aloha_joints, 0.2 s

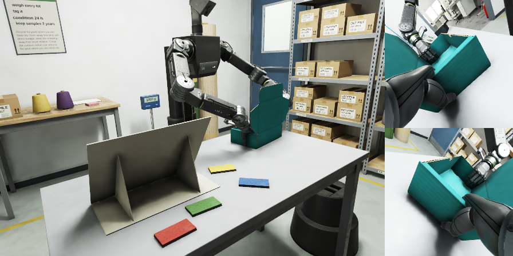R joints 44 44 -80 84 92 -40 -59, 441 -146 814, 0 -2 -100, 14 99 -2, 4, tips 14 30 104, 17 46 104, 3 47 104, -11 46 102, -22 46 91. L joints 50 26 -79 57 111 -58 -94, 486 94 819, -2 -9 -100, 23 97 -9, 5, tips 13 -31 104, 15 -49 104, 3 -49 104, -10 -49 101, -23 -49 92. Torso joints 842. Base. Camera 959 -1264 1281, -59 75 -29, 80 60 -5
[0.875, 0.457, -1.385, 0.991, 1.942, -1.015, -1.641, 0.06, 0.013, -0.031, 0.104, 0.015, -0.049, 0.104, 0.003, -0.049, 0.104, -0.010, -0.049, 0.101, -0.023, -0.049, 0.092, 0.761, 0.764, -1.399, 1.463, 1.597, -0.695, -1.032, 0.05, 0.014, 0.030, 0.104, 0.017, 0.046, 0.104, 0.003, 0.047, 0.104, -0.011, 0.046, 0.102, -0.022, 0.046, 0.091, 0.842, 0.000, 0.000, 0.000]

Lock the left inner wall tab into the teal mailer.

[0.903, 0.442, -1.455, 1.017, 1.839, -0.963, -1.522, 0.00, 0.017, -0.059, 0.089, 0.016, -0.033, 0.098, 0.004, -0.043, 0.102, -0.010, -0.048, 0.100, -0.023, -0.049, 0.091, 0.752, 0.756, -1.394, 1.439, 1.615, -0.695, -1.055, 0.00, 0.017, 0.059, 0.089, 0.016, 0.033, 0.098, 0.004, 0.043, 0.101, -0.010, 0.041, 0.100, -0.022, 0.046, 0.091, 0.841, 0.000, 0.000, 0.000]
